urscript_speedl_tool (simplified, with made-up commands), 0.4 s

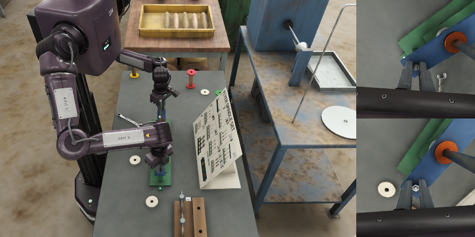R -61 1020 699, -1 100 1, 73 0 69, 11. L -66 1018 1057, -1 100 -1, -62 -1 -78, 11. Base. Camera 1124, 1 72 70, 100 -2 0

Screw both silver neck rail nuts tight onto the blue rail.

right: speedl(in_tool([0.000, 0.000, 0.000, 0.00, 0.00, 0.00]), a=5)
right: rq_move(255)
left: speedl(in_tool([0.000, 0.000, 0.000, 0.00, 0.00, 0.00]), a=5)
left: rq_move(206)
set_base([0.000, 0.000, -0.002])
